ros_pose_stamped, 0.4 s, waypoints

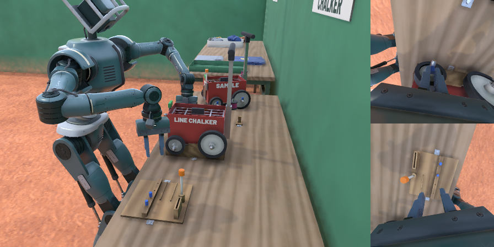R 426 -330 942, 6 -6 -100, -87 -50 -2, 38. L 381 259 840, 2 -25 -97, 100 8 0, 11. Base. Camera 786 -1250 1459, -24 89 -38, 97 26 0
right_pose: {position: {x: 0.4261, y: -0.3299, z: 0.9420}, orientation: {x: 0.865, y: -0.501, z: 0.041, w: 0.012}}
right_gripper: {position: 0.0378}
left_pose: {position: {x: 0.3810, y: 0.2590, z: 0.8403}, orientation: {x: 0.672, y: 0.730, z: -0.087, w: 0.094}}
left_gripper: {position: 0.0107}
base: {forward: 0.0000, left: 0.0000, turn_left: 0.000}

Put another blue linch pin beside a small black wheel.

right_pose: {position: {x: 0.4263, y: -0.3297, z: 0.9419}, orientation: {x: 0.865, y: -0.501, z: 0.041, w: 0.012}}
left_pose: {position: {x: 0.3810, y: 0.2590, z: 0.8393}, orientation: {x: 0.672, y: 0.730, z: -0.087, w: 0.094}}
left_gripper: {position: 0.0257}
base: {forward: 0.0000, left: -0.0001, turn_left: 0.000}
